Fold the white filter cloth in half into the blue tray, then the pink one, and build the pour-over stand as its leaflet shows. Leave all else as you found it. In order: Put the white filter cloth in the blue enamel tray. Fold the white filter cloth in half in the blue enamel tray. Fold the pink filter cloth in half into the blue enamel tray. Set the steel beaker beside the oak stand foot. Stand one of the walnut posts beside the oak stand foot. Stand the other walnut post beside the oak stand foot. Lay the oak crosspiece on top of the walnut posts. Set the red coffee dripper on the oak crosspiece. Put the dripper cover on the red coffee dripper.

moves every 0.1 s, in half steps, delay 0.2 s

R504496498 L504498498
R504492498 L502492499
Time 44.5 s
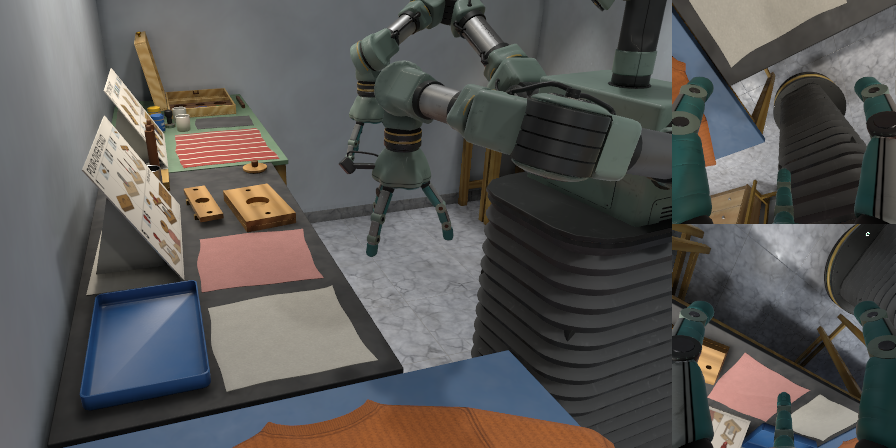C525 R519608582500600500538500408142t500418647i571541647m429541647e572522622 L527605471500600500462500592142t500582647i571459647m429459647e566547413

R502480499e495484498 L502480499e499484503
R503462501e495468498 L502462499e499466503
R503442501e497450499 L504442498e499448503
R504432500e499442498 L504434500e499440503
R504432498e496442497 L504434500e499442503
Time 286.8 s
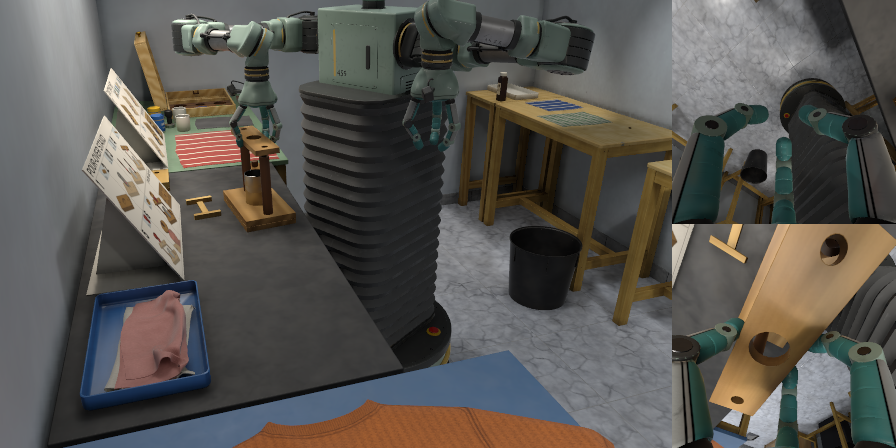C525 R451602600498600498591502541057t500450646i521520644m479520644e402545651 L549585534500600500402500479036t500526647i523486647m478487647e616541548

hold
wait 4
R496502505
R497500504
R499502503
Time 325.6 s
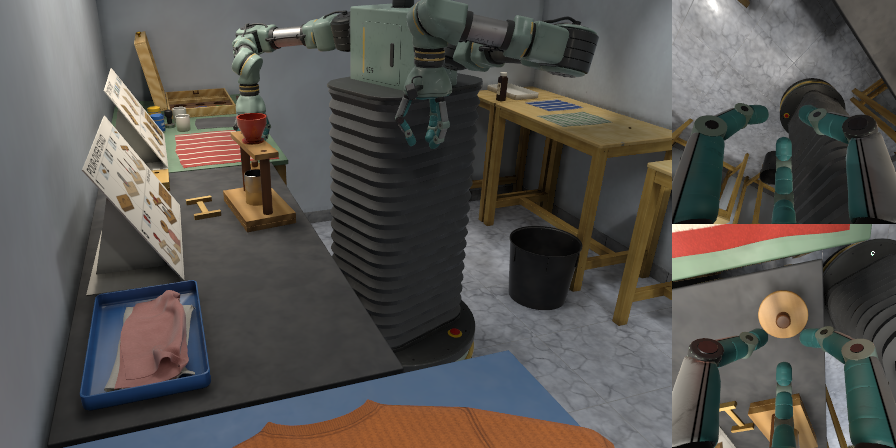C525 R434631683500600500592500461038t500473647i523513646m477514646e430561752 L546585539500600500400500497036t500526647i523486647m478487647e615541541

hold
hold
hold
hold
hold
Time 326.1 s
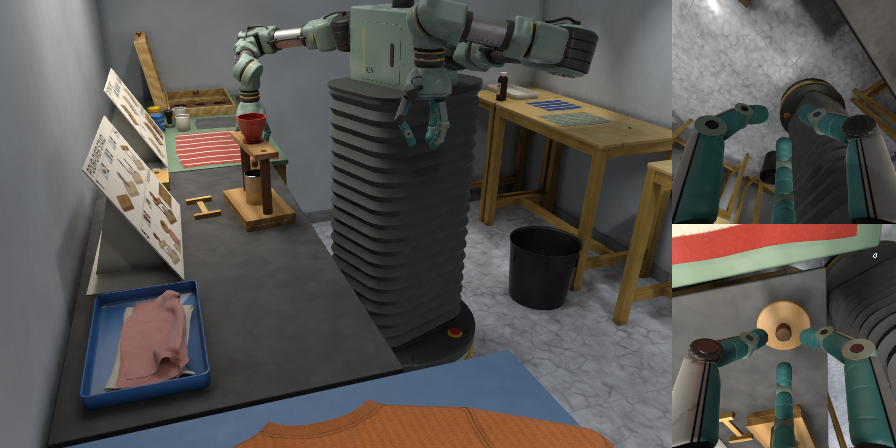C525 R434633683500600500592500461038t500473647i523513646m477514646e430562753 L546585539500600500400500497036t500526647i523486647m478487647e614541540

R502498499
hold
R502498499
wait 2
R501518497
R500540496
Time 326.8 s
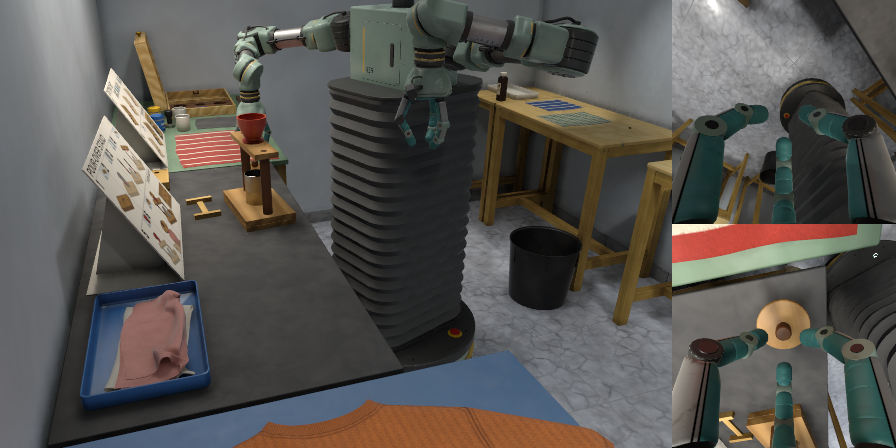C525 R434633683500600500592500461038t500473647i523513646m477514646e430562752 L546585539500600500400500497036t500526647i523486647m478487647e615541541

R500560496500498500500
R502562499
R501546502
hold
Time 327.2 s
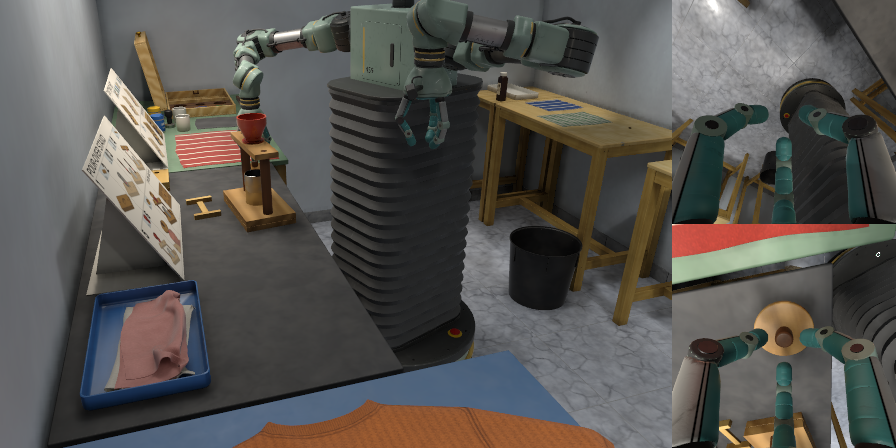C525 R434641682500600500592500462038t500473647i523513646m477514646e430566751 L546585539500600500400500497036t500526647i523486647m478487647e615541541

hold
hold
hold
Rt500505500i496498500m503498500
hold
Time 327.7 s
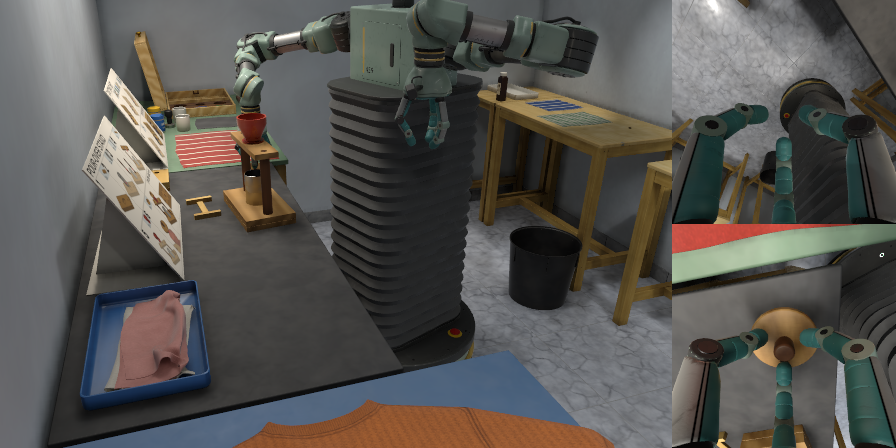C525 R434644682500600500592500462038t500473647i523513646m477514646e430567750 L546585539500600500400500497036t500526647i523486647m478487647e615541541

Rt500505500i496498500m504498500
Rt500505500i496498500m504498500
Rt500505500i496498500m504498500
Rt500505500i496498500m504498500
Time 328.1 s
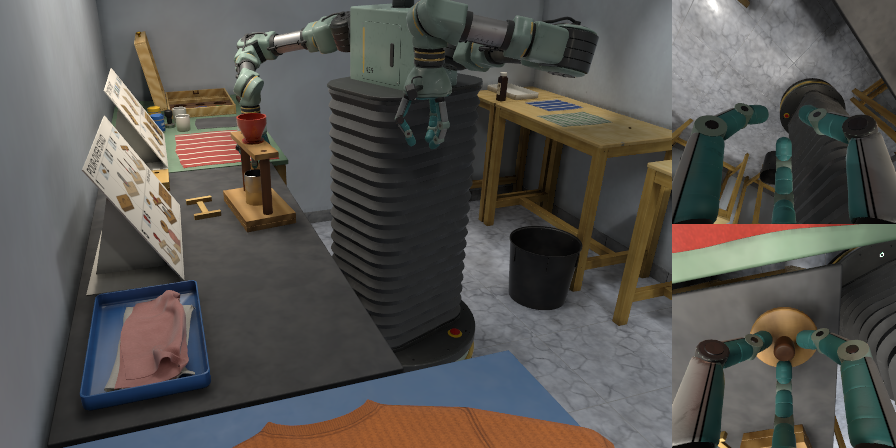C525 R434644682500600500592500462028t500479647i519511646m481511646e430567750 L546585539500600500400500497036t500526647i523486647m478487647e615541541

Rt500505500i496498500m504498500
Rt500505500i496498500m504498500
Rt500500499i500499500m504498500
Rt500503498i497497498m502498499
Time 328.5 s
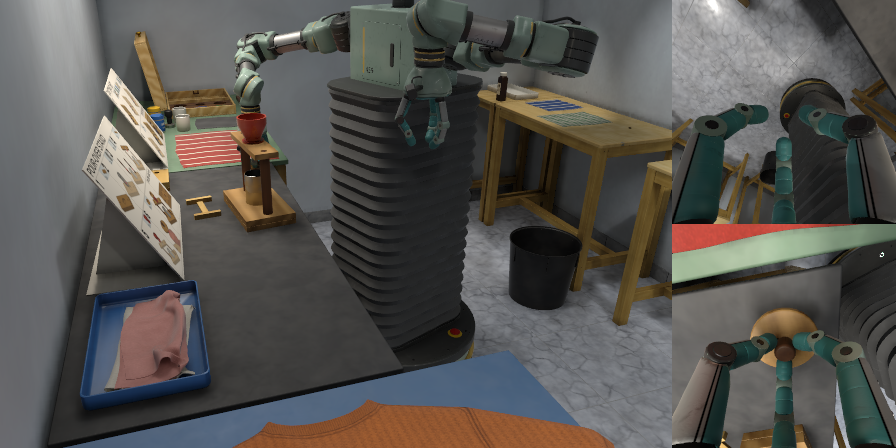C525 R434644682500600500592500462019t500484648i516510647m485509647e430567750 L546585539500600500400500497036t500526647i523486647m478487647e615541541

Rt500508496i491494495m507495496
Rt500510496i489494494m509495495
Ri490494495
hold
hold
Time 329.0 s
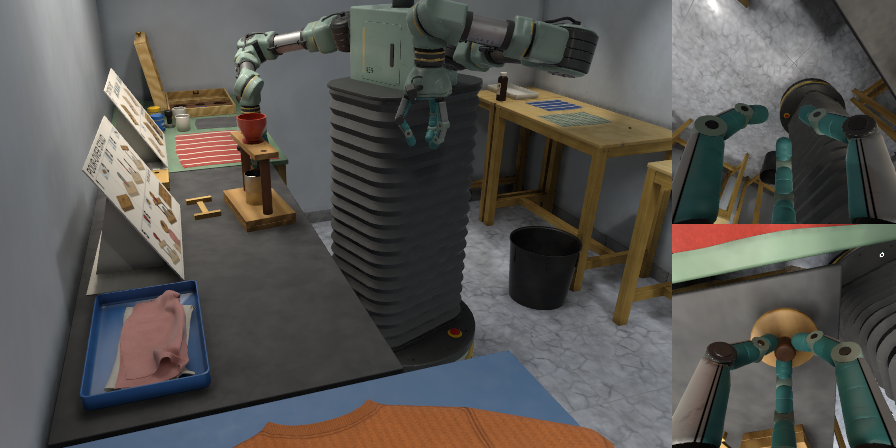C525 R434644682500600500592500462017t500485646i515509646m486509646e430567750 L546585539500600500400500497036t500526647i523486647m478487647e615541541

R502468499t500508497
R503436496
R503394485
R506372472
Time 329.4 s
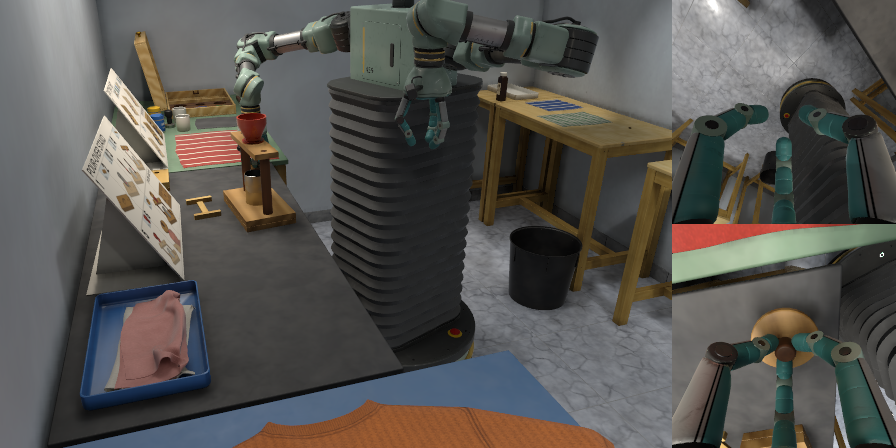C525 R434643682500600500592500462017t500485647i515509646m486509646e430566751 L546585539500600500400500497036t500526647i523486647m478487647e615541541

R508360451500502500500
R512362433t500509496i489493495m510494495e463444425
R516368415t500510495i487492493m511493493
R517376403500502500500t500511495i486491493m512492493
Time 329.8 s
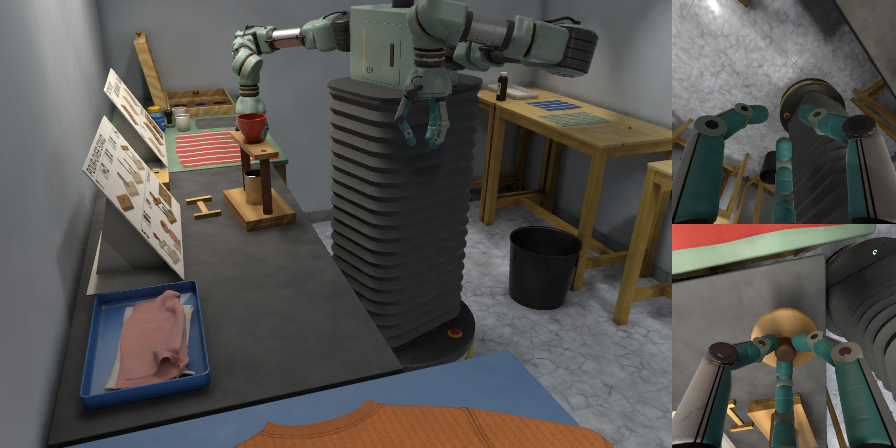C525 R435623677500600500592500461017t500485647i515509646m486509646e426558745 L546585539500600500400500497036t500526647i523486647m478487647e615541541

R519384393t500509496i488493494m510493494
R520390388500504500500t500507497i490494495m508495496
R522396382
R522400378
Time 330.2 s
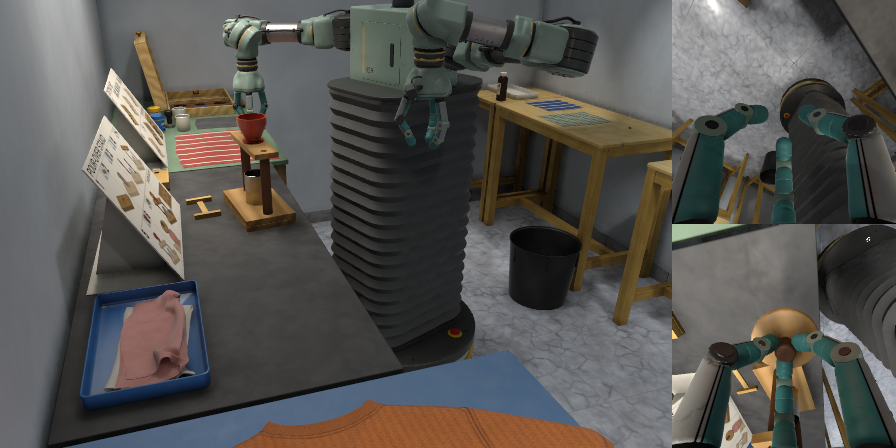C525 R437603661500600500592500460016t500485647i515509647m486508646e420549727 L546585539500600500400500497036t500526647i523486647m478487647e614541540

R521402376500502500500
R521402376
R521402376500502500500
R521406376500502500500
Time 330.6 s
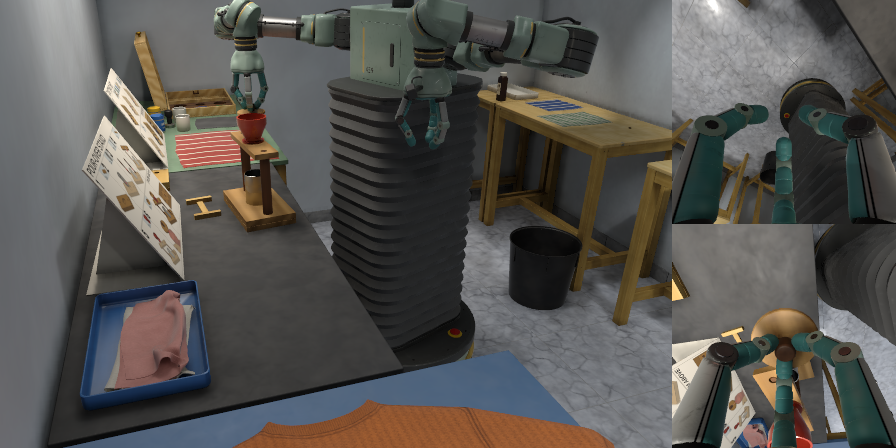C525 R440587641500600500591500459017t500485647i515509647m486509646e419538704 L546585539500600500400500497036t500526647i523486647m478487647e615541541

R522412373498504501500
R523426371
R522460373
R520500383498502501500t500509496i489493494m510494495
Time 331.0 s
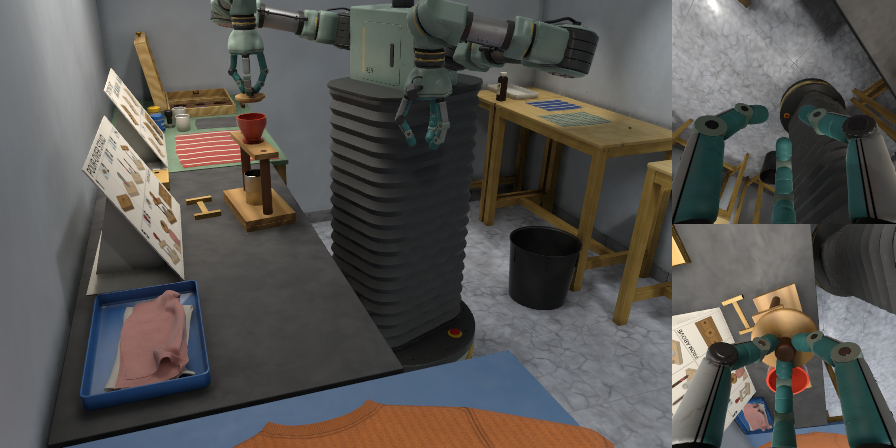C525 R444572620500600501591500458017t500485647i515509647m486509646e425527683 L546585539500600500400500497036t500526647i523486647m478487647e615541541

R513538417t500510495i488492493m511493494
R507556453t500511494i486491492m512493493
R502546486
Rt500507497i490494495m508495496
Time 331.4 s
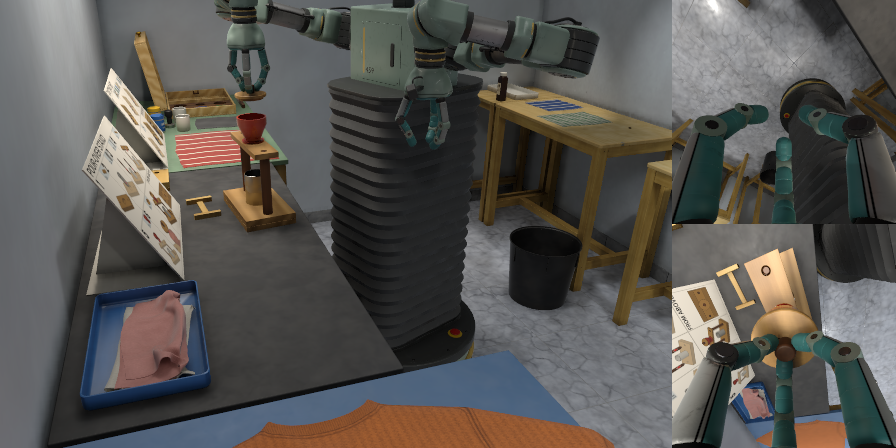C525 R447572601500600501590501457016t500485647i515509646m486508646e431528668 L546585538500600500400500497036t500526647i523486647m478487647e615541541

hold
R502498504
hold
hold
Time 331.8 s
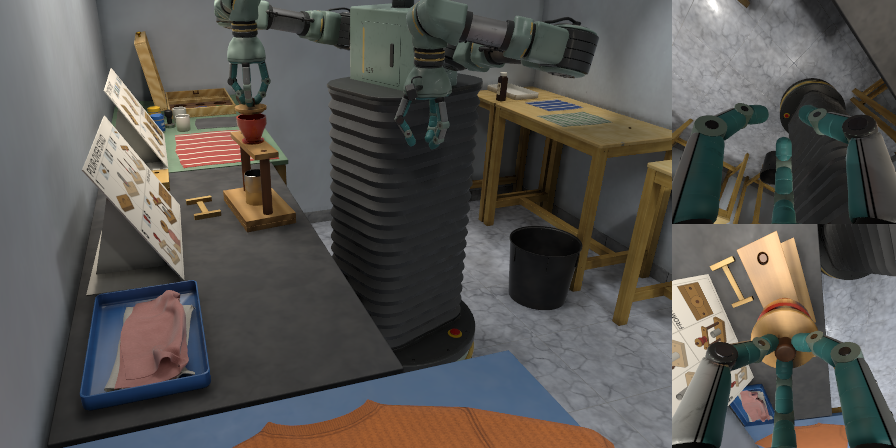C525 R447577600500600500590500457017t500485647i515509646m486508646e431530668 L546585539500600500400500497036t500526647i523486647m478487647e615541541

R500500504
R498504505502500499500
R499510507
R498512505504500500500
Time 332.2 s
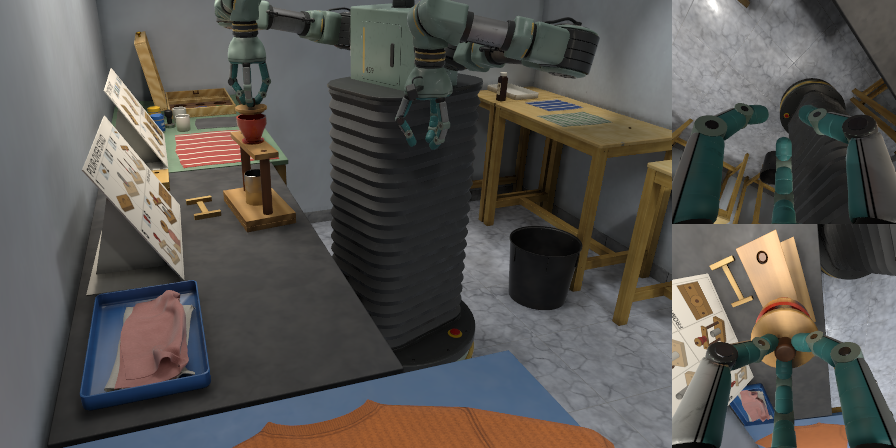C525 R447577600500600500590500457017t500485647i515509646m486508646e431530668 L546585539500600500400500497036t500526647i523486647m478487647e615541541

R500514504
R502512504
R502514504
R500512504
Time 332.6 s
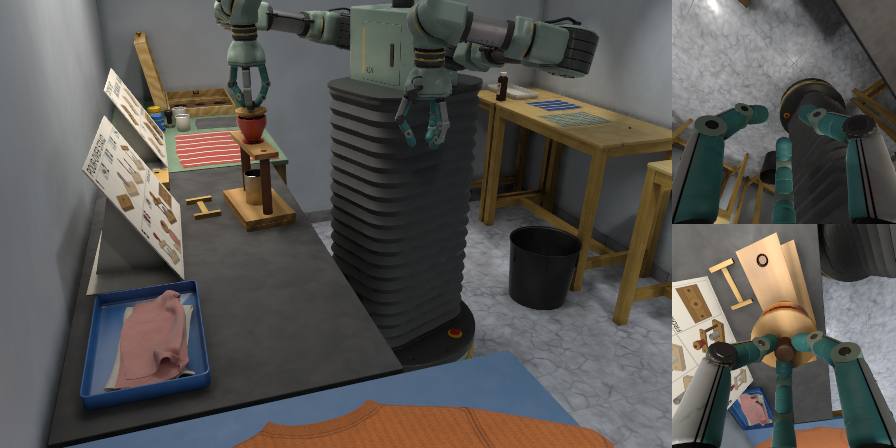C525 R446579601500600502590501457017t500485647i515509646m486508646e431531667 L546585539500600500400500497036t500526647i523486647m478487647e615541541

R500512504
R500512504
hold
hold
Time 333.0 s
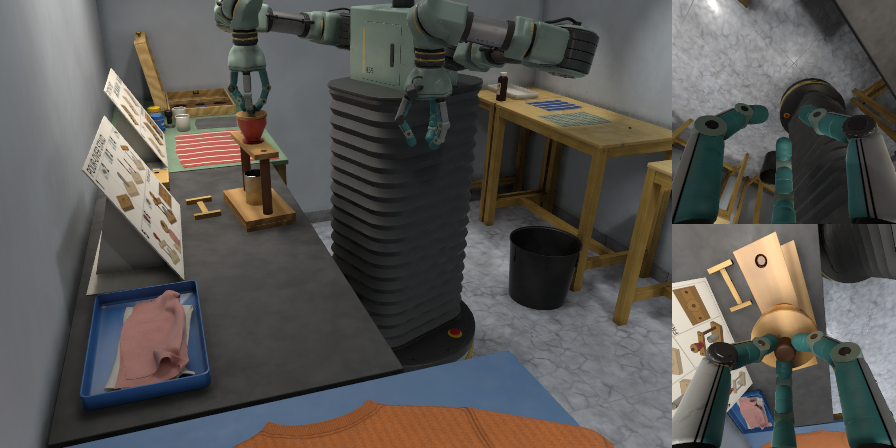C525 R446582601500600502590501457017t500485647i515509646m486508646e430533668 L546585539500600500400500497036t500526647i523486647m478487647e615541541

R499506503t500510495i489492494m511494494
Rt500511495i487492493m512494494
Ri487491493
R499498503m512493494
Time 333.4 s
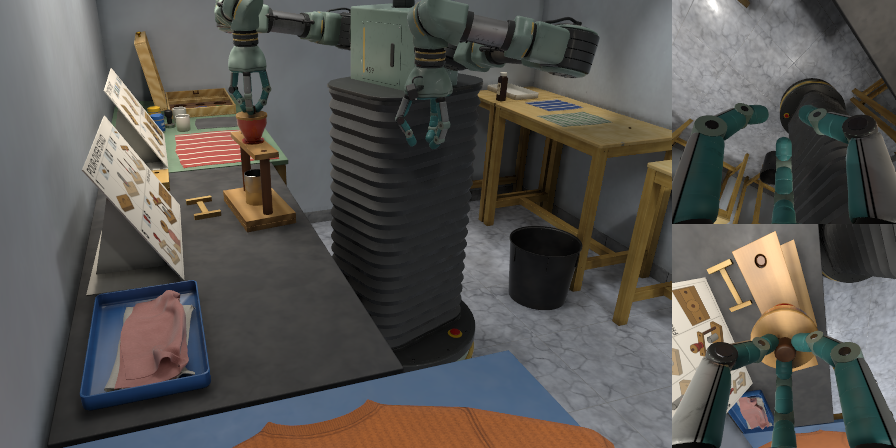C525 R446582601500600502590501456016t500485646i515509646m486508646e430533668 L546585539500600500400500497036t500526647i523486647m478487647e615541541

hold
hold
R502498504
hold
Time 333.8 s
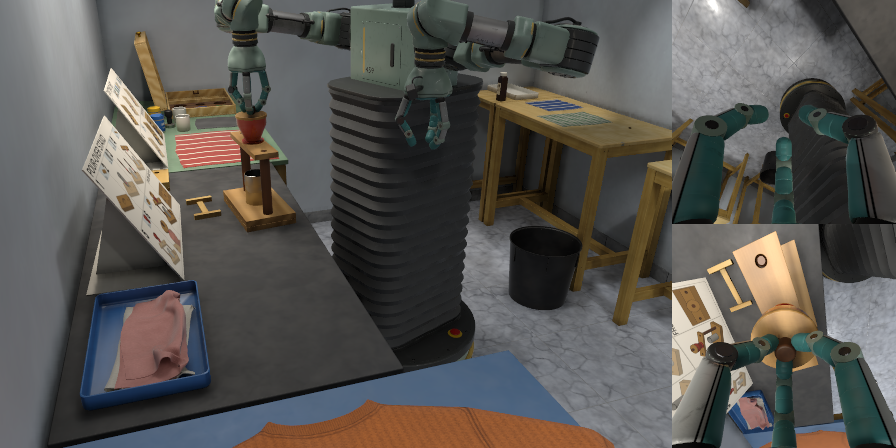C525 R446582601500600502590501457016t500485646i515509646m486508646e430533667 L546585539500600500400500497036t500526647i523486647m478487647e615541541

hold
Rt500509496i489493494m510494495
Rt500505498i494496497m506497497
Rt500501500i499500500m501500500
Rt500499500i501501500m499501500
Rt500497500i502501500m498501500
Rt500496500i503501500m497502500
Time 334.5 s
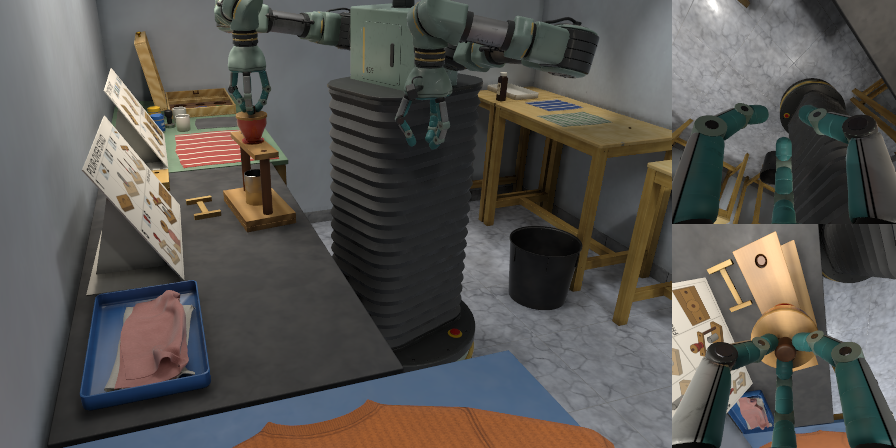C525 R446582601500600502590501457020t500484647i516510647m485509646e430533668 L546585539500600500400500497036t500526647i523486647m478487647e615541541

Rt500492500i506503500m494503500
Rt500491500i506503500m493504500
hold
hold
hold
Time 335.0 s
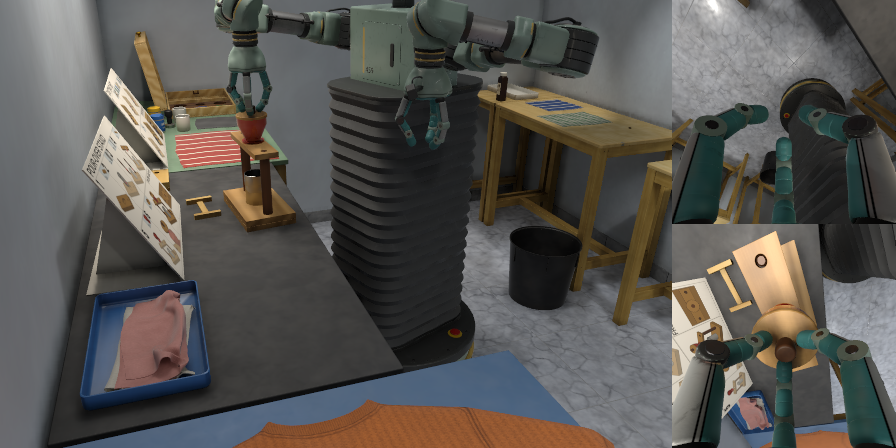C525 R446582601500600502590501457034t500475647i522513647m479513646e430533668 L546585539500600500400500497036t500526647i523486647m478487647e615541541

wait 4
R500498504
hold
hold
R500468509t500493500i506504500m493503501
R498440522t500484500i514508500m486508501
R487424561t500478500i520511500m480511500
